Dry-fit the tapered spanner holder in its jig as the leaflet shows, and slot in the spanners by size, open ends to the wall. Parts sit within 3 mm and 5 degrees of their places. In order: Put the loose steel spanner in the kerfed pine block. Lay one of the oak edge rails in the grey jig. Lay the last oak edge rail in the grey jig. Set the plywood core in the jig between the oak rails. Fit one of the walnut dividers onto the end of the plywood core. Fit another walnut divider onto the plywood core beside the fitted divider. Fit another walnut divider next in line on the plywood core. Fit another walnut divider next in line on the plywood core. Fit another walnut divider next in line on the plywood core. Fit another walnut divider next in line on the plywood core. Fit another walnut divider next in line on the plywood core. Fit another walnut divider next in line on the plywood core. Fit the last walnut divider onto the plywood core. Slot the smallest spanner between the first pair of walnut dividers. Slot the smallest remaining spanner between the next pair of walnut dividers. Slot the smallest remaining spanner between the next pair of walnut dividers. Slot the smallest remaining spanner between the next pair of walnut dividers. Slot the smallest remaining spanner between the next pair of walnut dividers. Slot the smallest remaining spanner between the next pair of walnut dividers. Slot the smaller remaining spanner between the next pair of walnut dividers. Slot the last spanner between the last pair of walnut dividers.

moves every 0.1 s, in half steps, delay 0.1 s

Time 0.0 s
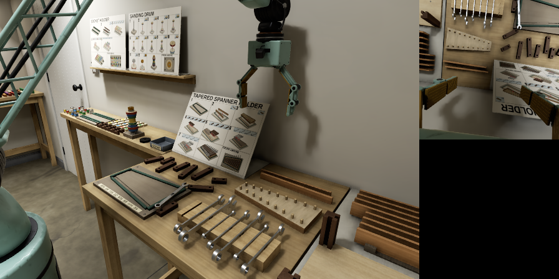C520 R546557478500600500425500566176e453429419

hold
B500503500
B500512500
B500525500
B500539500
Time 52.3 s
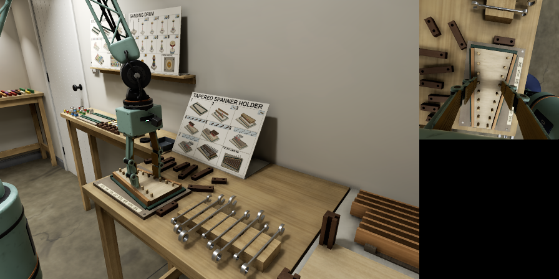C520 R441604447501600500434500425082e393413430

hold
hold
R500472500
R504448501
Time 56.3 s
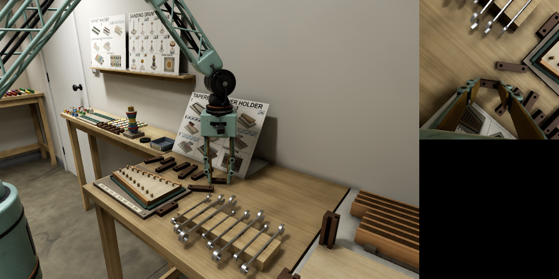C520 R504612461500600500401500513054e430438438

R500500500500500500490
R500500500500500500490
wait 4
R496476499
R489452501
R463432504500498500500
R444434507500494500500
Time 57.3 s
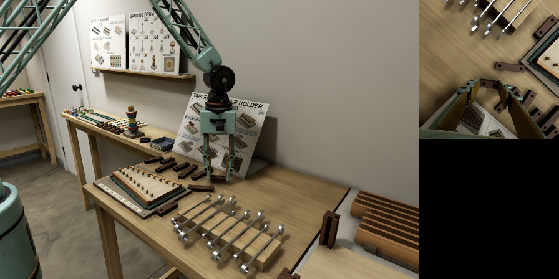C520 R503608460501600500401501513054e427436437

R431450508499482502500
R429468507499470504500
R421490509499466504500
R406494509499464504500
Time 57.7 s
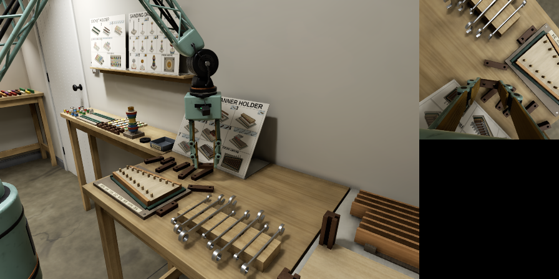C520 R490597462502600500400502501054e413425436

R397496513499464502500
R393498512499466504500
R391500511499466504500
R391500511501466504500
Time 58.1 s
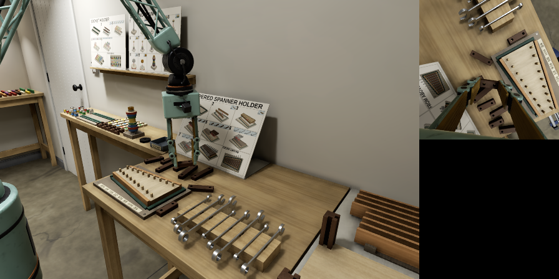C520 R470596464503600500403503476054e401418437

R389500513501466504500
R390500513500466506500
R390500513500466506500
R393500512500466506500
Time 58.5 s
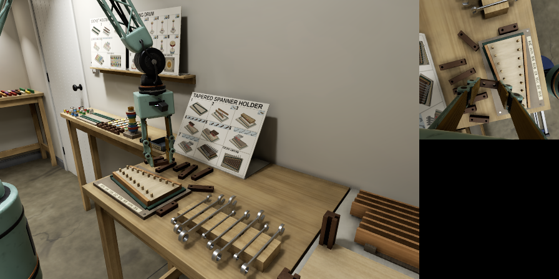C520 R447596467503600500412502453054e388412438

R400500510501464504500
R410502510501466504500
R419504509501470504500
R429508509501478504500
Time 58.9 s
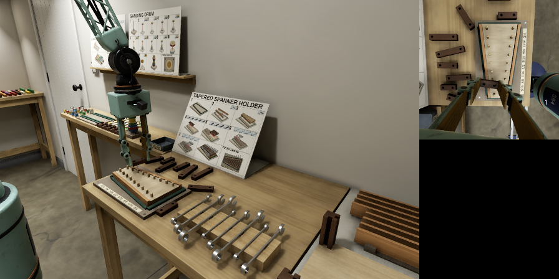C520 R426596469502600500426502432054e377408439

R446512506501488504500
R465514505
R485510502
R496504501
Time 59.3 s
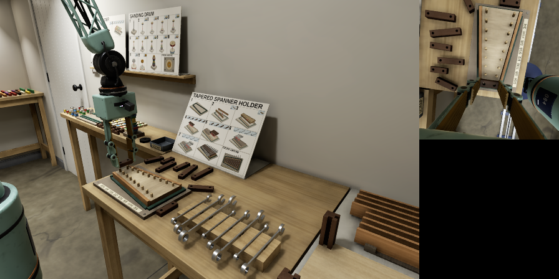C520 R415598470502600500434501425054e373407441

hold
hold
R500504500
R500506500
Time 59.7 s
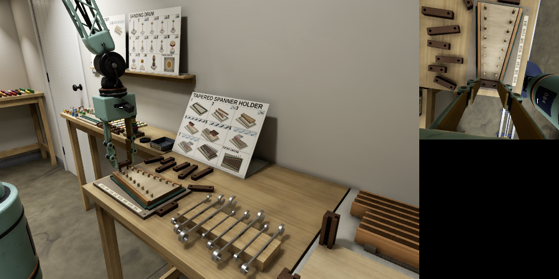C520 R414599470500600500434500425054e374407441

R499510502
R499512502
R500514500
R500514500
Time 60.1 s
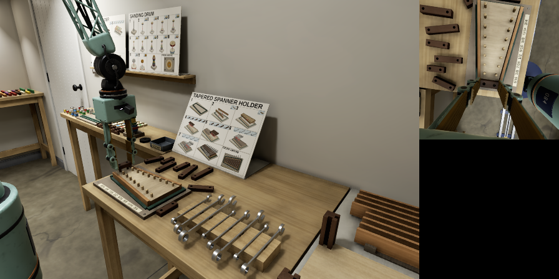C520 R414601471500600500434501425054e375408442

R500514500
R500514500
R500508500
hold
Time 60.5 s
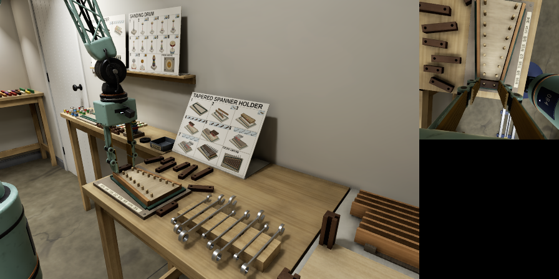C520 R414604471500600500434500425054e378410444

hold
R500502500500500500510
hold
hold
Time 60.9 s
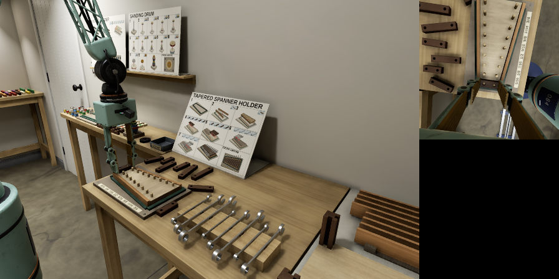C520 R414604471500600500434500425054e378410445

hold
hold
hold
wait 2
R500476500
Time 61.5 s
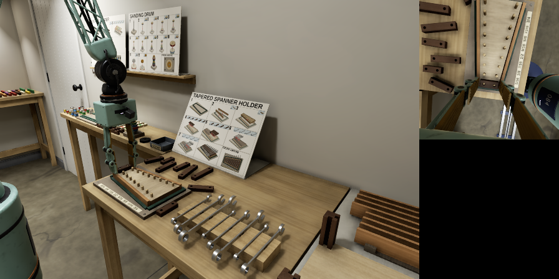C520 R414604471500600500434500425065e378410445

R505454504
R525448523
R551462549500500500513
R569480567
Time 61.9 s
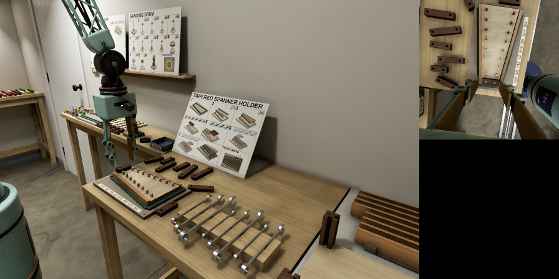C520 R416597472501600501434501425065e372407441

R575492573
R578502578500498500500
R576504577
R577504575
